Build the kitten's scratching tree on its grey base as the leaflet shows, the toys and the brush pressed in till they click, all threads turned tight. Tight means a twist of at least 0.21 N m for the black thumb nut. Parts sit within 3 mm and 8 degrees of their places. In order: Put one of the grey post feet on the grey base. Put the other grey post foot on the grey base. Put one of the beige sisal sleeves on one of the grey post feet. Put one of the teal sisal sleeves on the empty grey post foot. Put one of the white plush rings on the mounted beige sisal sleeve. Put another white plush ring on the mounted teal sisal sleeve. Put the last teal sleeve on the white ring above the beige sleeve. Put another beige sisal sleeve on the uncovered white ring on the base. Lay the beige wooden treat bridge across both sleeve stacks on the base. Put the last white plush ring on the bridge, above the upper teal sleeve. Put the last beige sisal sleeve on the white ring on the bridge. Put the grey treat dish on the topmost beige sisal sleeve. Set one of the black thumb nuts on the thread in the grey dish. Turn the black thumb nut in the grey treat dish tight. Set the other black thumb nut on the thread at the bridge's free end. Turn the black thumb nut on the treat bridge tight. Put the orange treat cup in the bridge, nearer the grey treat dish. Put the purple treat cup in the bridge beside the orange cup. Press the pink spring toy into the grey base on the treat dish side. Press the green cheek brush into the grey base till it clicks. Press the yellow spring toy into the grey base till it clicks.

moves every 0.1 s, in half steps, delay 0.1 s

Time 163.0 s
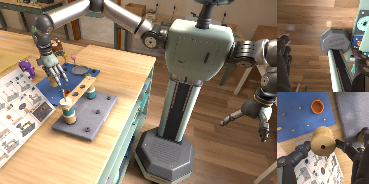C539 R393642450499600500584500445043t500469645i523580644m500530646r477579645e452551495 L616632363500600501405500532126t500576645i523426647m500426647r477426647e685543386

R529452471500538498500e514470481
R527454471500538500500e514470481
R525456470498538500500e517468479
R525456468498538500500
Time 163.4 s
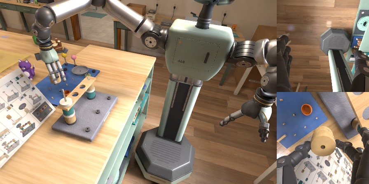C539 R399633443500600500564501423043t500469645i523578645m500530646r477578645e455544492 L616632363500600501405500532126t500576645i523426647m500426647r477426647e685542386

R525456467500538500500e516472471
R526458463500538498500e517472467
R527458459500538498500
R526458456498536500500
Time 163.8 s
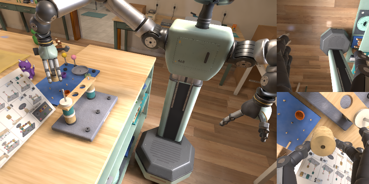C539 R404624435500600500540500408043t500469645i523578645m500530646r477578645e459538487 L616632363500600501405500532126t500576645i523426647m500426647r477426647e685542386

R526458454498538500500e518478463
R531460449500538500500e522476455
R535464440500536500500e517484450
R537470432500536500500
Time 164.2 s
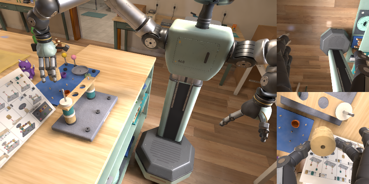C539 R409616425500600500512500401043t500469645i523578645m500530646r477578645e462534480 L616632363500600501405500532126t500576645i523426647m500426647r477426647e685542386

R530494443500530500500
R525516460498522500500
R514516482498512500500
R504504499
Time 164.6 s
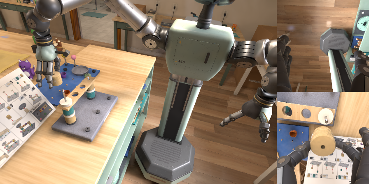C539 R415614412500600500490500401043t500469645i523578645m500530646r477578645e463534472 L617632362500600501405500532126t500576645i523426647m500426647r477426647e685542386

hold
hold
R520500494
R535504487
